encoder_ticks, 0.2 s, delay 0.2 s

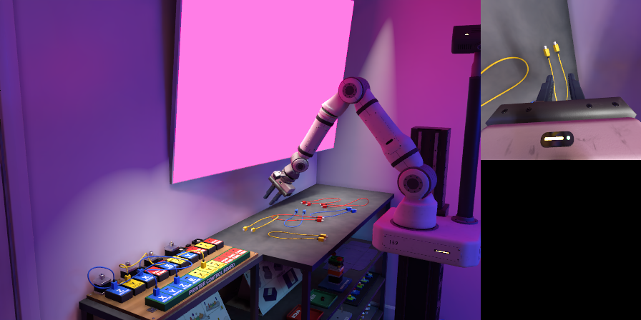R joints 92 33 117 -38 -8 -47, 54 -604 148, 6 -60 -79, -12 -79 59, 28. Torso joints 557. Base. Camera 1684 295 654, -83 -53 -18, -54 84 0
3098,2418,3375,1615,1958,1513,28,557,0,0,2048

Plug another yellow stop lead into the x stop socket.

3132,2444,3374,1472,1856,1437,28,557,0,0,2048
